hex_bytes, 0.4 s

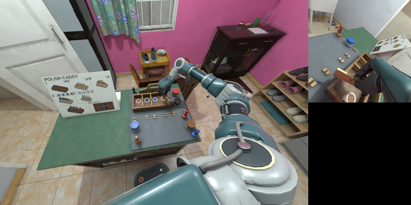R 70 567 466, -3 100 -8, -92 -6 -38, 0, tips 14 39 125, 25 54 126, 6 55 125, -10 43 56, -22 41 51. Base. Head -22 55. Camera 701, 0 82 57, 100 0 0

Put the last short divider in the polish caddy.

6938C58447CC7EFAFAFFF800800800800800800800800800800800800800800800800800800800800
